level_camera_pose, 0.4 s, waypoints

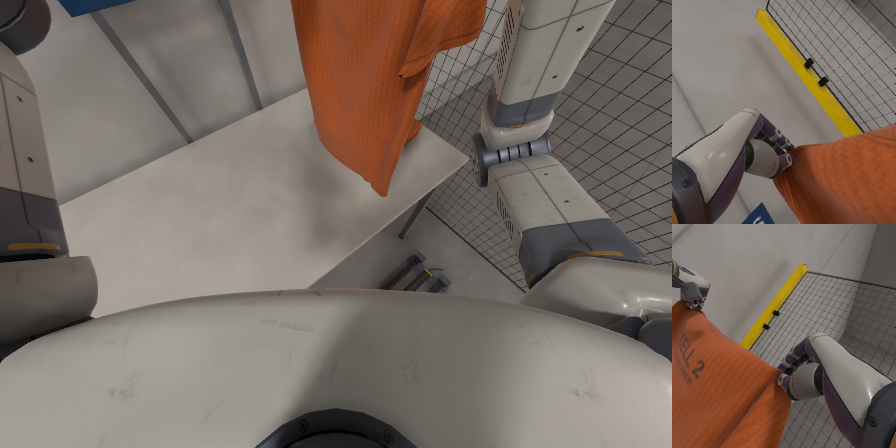R 153 33 444, 10 58 81, 7 -81 58, 0, tips 14 45 121, 18 59 126, 3 58 126, -12 51 122, -28 53 109. L -81 34 733, 18 58 79, -13 81 -57, 0, tips 15 -36 124, 22 -51 126, 2 -50 126, -12 -48 122, -28 -49 109. Base. Head 0 63. Camera 1513, 0 89 45, 100 0 0
R538508361510558581507419558000t500500500i500500500m500500500r500500500l500500500 L480508433518558579487581443000t500500500i500500500m500500500r500500500l500500500 B500500500 E500500

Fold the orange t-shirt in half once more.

Rt505525487i502479491m501489495 Lt505464482i497523489m503511494r500501499 E500499
